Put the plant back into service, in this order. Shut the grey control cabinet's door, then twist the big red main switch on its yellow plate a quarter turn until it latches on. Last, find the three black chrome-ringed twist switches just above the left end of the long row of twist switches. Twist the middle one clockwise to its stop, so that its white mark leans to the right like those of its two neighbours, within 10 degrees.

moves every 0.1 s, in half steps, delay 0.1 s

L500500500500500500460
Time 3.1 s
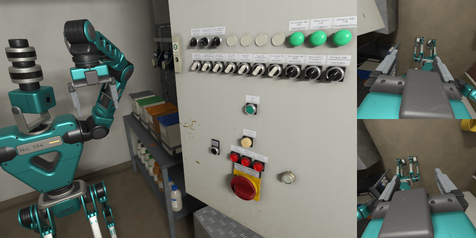C523 R334558352500600500411500455094e279532392 L434554403500600500411500455094e438534468

L502502500500498498460
L506508501498492496460
L516516503495484494460e519512512
L524526504493476491460e530518517
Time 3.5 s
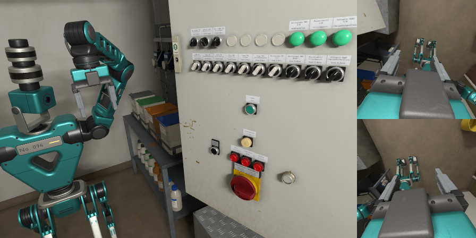C523 R334558352500600500411500455094e279532392 L435555403502600499413501451076e438534469

L534536503491470489460e534524523
L543544504489466487460e537526527
L549550506491466485460e540532525
L551554506491468485460e538534523
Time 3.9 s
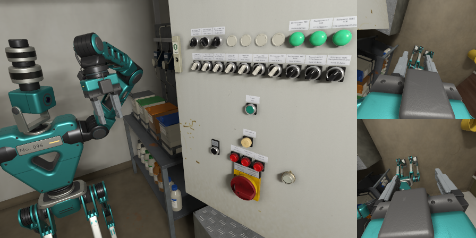C523 R334557352500600500411500455094e279532392 L444563404512599493427504432040e446539474

L553556505491468485465e538536521
L553554507491468485500e536538519
L553554507490468483500e535540515
L553556505490468483500
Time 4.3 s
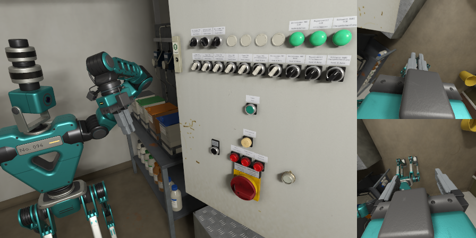C523 R334558352500600500411500455094e279532392 L455576406526596491446507416004e454546478

L553554505488468483500
L553554507488468483500e525536512
L553554507490468483500e527540508
L555556507490468483500
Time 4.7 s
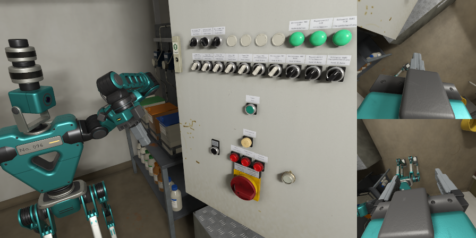C523 R334558352500600500411500455094e279532392 L467588407540591491469504405000e460554481

L555554507490468483500
L555554509488470481500e518534504
L555554507488470481500e520538500
L555554507488470481500
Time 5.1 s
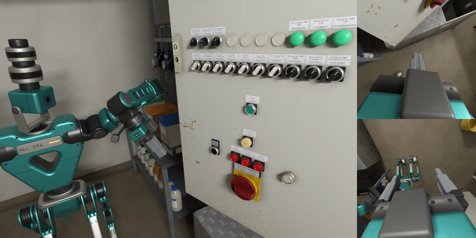C523 R334558352500600500411500455094e279532392 L479600408554584495493499400000e464562482

L553550509488470481500
L549544514488470481500
L544536518488470481500
L540528525488470481500e510528503
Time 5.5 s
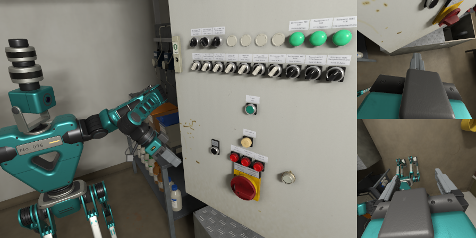C523 R334558352500600500411500455094e279532392 L491610411566575502516489402000e467568482

L537520531488470481500e511532507
L533512535488472481500
L529504538486472481500
L528500540486470481500
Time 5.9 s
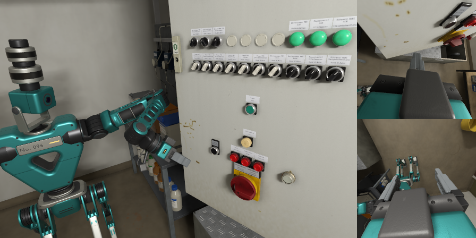C523 R334558352500600500411500455094e279532392 L499614418575566511534477409000e469574484

L530500540486470481500
L529500538486472479500
L531500537486472479500
L534500539486472481500
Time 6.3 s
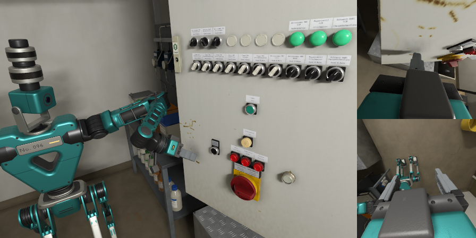C523 R334558352500600500411500455094e279532392 L505614426580556522549461422000e470577487

L540500547486472483500e504528520
L543502550486474483500
L544502548489482487500
L546500544493490493500
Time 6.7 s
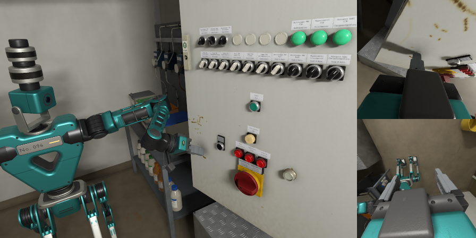C523 R334558352500600500411500455094e279532392 L514614436581548532557447437000e471582491

L548500544498496496500
L552500544500498498500e495536537
L552500544e495538533
L554500541
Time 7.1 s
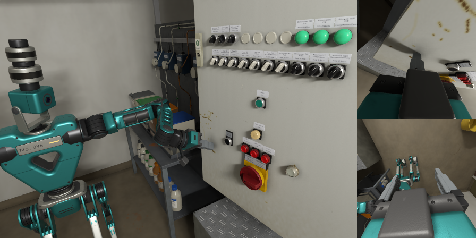C523 R334558352500600500411500455094e279532392 L524614445581547534557444440000e470589498

L551500536
L547500532
L539498527
L532498519
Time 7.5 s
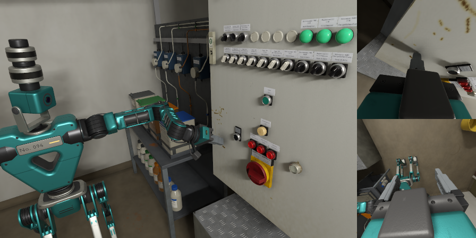C523 R334558352500600500411500455094e279532392 L535614453581547534558444440000e469594504

L523500512
L515500509
hold
L506500503
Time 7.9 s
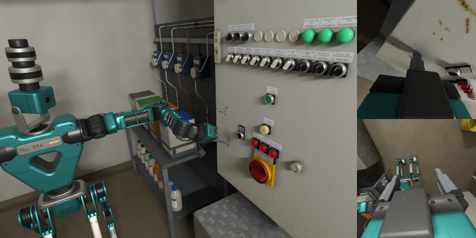C523 R334558352500600500411500455094e279532392 L539614455581547534557444440000e468595505

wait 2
L498500498
L487500491500500498534
L470500475496498498500
L462502457494496497500
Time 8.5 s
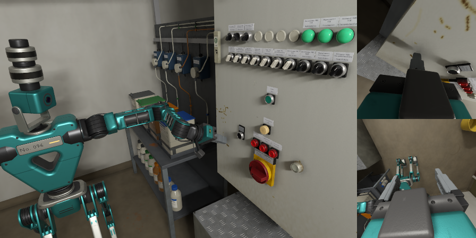C523 R334557353500600500411499455094e279532392 L537614454582547534557443441002e468595505

L473504446487492491500
L491508443481490488500
L507508439478488484500
L514508436478486482500e510466433
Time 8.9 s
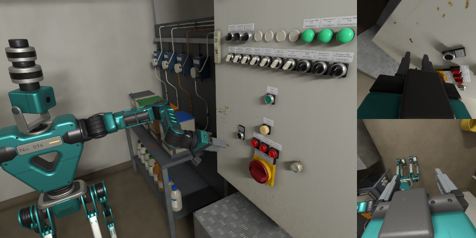C523 R334558352500600500411499455094e279532392 L533615442583545534556433451034e470590497

L519508438478486480500
L521506440478488478500
L521508440480488478500
L521508438480488476500
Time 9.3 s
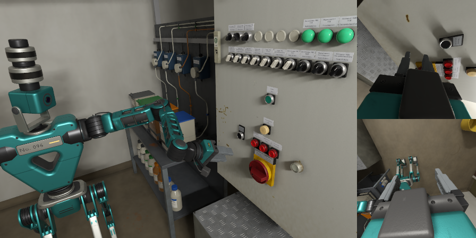C523 R334558352500600500411500455094e279532392 L537617429586537536548418469034e472585481

L518508436482490474500
L519508438483490471500
L521508440483490469500
L521508440485490467500
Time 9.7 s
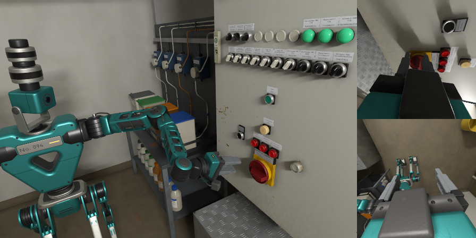C523 R334558352500600500411500455094e279532392 L542619413589522540529405487034e470587458

L517506446485492467500
L516506456487494467500
L522504472489494471500
L527502488492496477500
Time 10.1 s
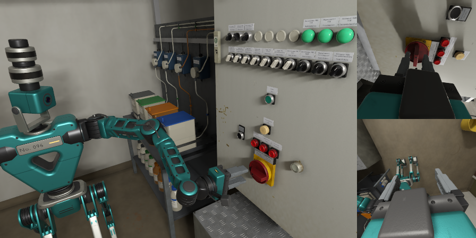C523 R334558352500600500411500455094e279532392 L545621404590506544509400497034e466593445

L535500505495498486500
L540500517
L531500515
L521500510500502500500
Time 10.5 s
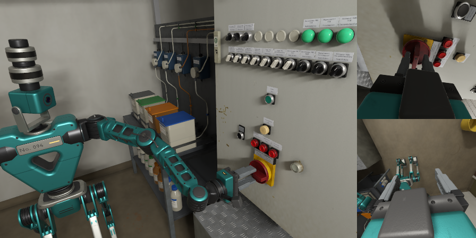C523 R334558352500600500411500455094e279532392 L553621405589500546500400500034e462600437

hold
hold
hold
L502500500500500500466
hold
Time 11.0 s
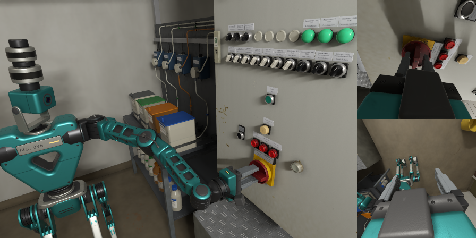C523 R334558352500600500411500455094e279532392 L555621406589500545500400500034e462601438

hold
L500500500
hold
hold
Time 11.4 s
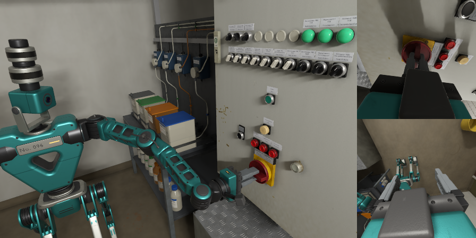C523 R334558352500600500411500455094e279532392 L555621406589500545500400500014e462601437

hold
hold
L500500500517500509500
L500500500534500517500
L500500500553500527500
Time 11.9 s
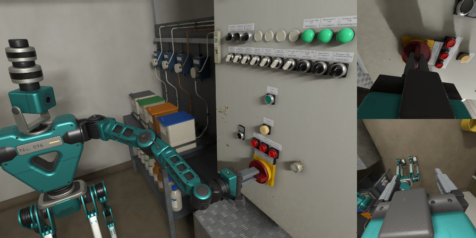C523 R334558352500600500411500455094e279532392 L555621406589500545504400493014e462601437

L500500500569500536500
L500500500582500541500
L500500500588500544500
L500500500590500546500
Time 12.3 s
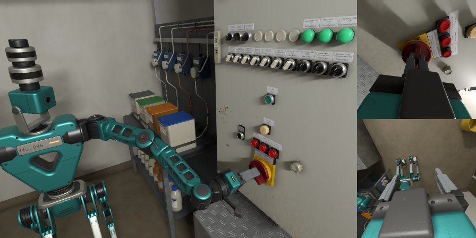C523 R334558352500600500411500455094e279532392 L555621406589500545528421445014e462600437

L500502502588500544500
L500502502580500541500
L500502502569500534500
L500502502550500526500
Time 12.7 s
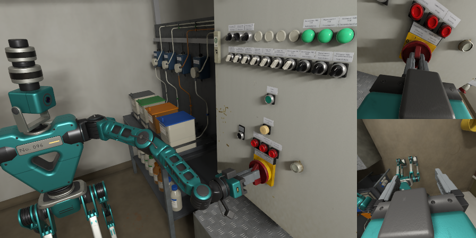C523 R334558352500600500411500455094e279532392 L555621406589500545544480412014e461599436

L500502502534500517500
L500502502517500509500
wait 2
L500502502506500503510
hold
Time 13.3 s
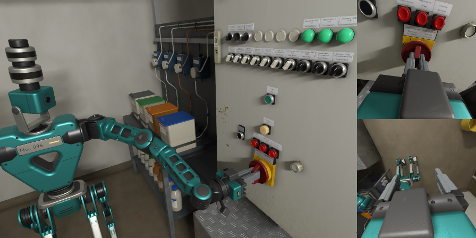C523 R334558352500600500411500455094e279532392 L555621406589500545545502411014e461599436

hold
L500502502504500502500
L498500500
L490500495
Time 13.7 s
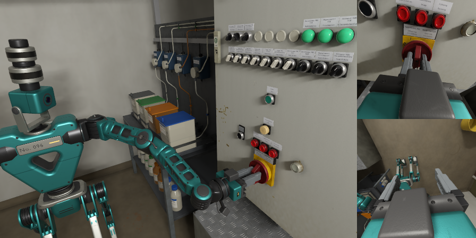C523 R334558352500600500411500455094e279532392 L555621406589500545545504411024e461599436

L481498490
L469492487
L461482487498498500500
L465462495492496503500
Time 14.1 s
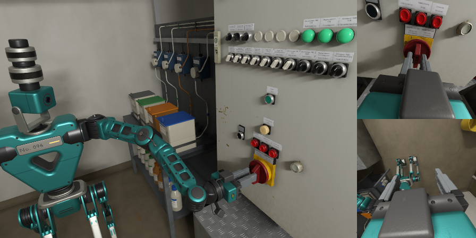C523 R334558352500600500411500455094e279532392 L550620404589500545545504411024e462596437

L474440506486496503500
L484418522482494502500
L489404531482494502500
L491398533482494502500
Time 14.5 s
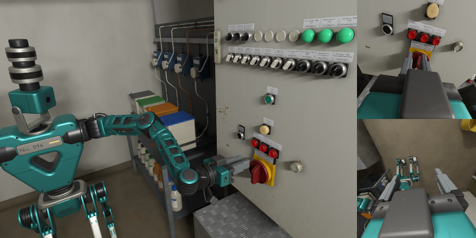C523 R334558352500600500411500455094e279532392 L545605406588507548548495412024e464585443

L491398531482494500500
L491398531482494498500
L491398533484494495500
L491398533483494493500
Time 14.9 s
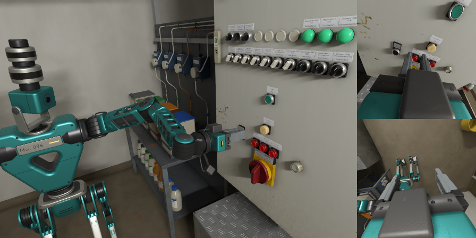C523 R334558352500600500411500455094e279532392 L543582414586513550551483416024e465573452

L491396531485496493500
L491396531485498491500
L491396533487498491500
L491396533487498489500
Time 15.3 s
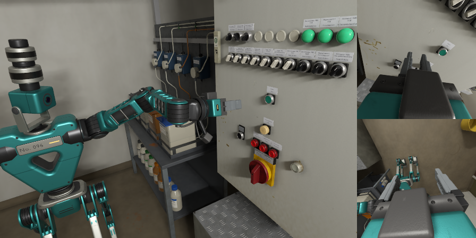C523 R334558352500600500411500455094e279532392 L540560421585515550552471420024e463564458

L491398531487498487500
L491398531489500487500
L489396531489502485500
L489398531488502483500
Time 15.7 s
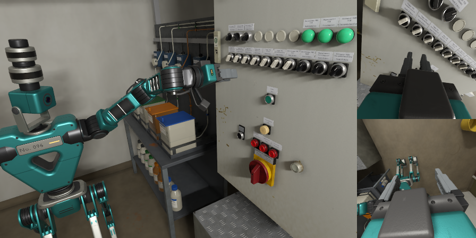C523 R334558352500600500411500455094e279532392 L538537428586512549550459424024e460557462

L491404529490502483500
L494418525492504483500
L498432522492506483500
L512454523493504487500
